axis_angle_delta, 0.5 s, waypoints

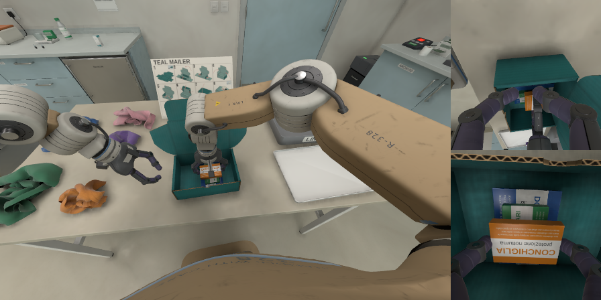R 424 -9 45, 10 0 -100, 1 100 0, 80, tips 0 -48 146, 0 48 147. L 393 163 132, 10 -42 -90, 99 1 10, 16, tips 0 17 146, 0 -16 146. Base. Head -10 50. Camera 99 -11 559, 63 -11 -77, -17 -99 0

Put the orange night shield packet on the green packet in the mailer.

right position: 0.1 -0.1 -0.6; rotation: 0.27 -0.96 0.01 0.3; gripper: 9.3; thumb: 0.0 -0.7 0.0; index: 0.0 0.8 0.0
left position: 0.0 0.0 0.0; rotation: -0.98 0.19 -0.04 0.1; gripper: 1.6; thumb: 0.0 0.0 0.0; index: 0.0 -0.1 0.0
base: 0.0 0.0 0.0
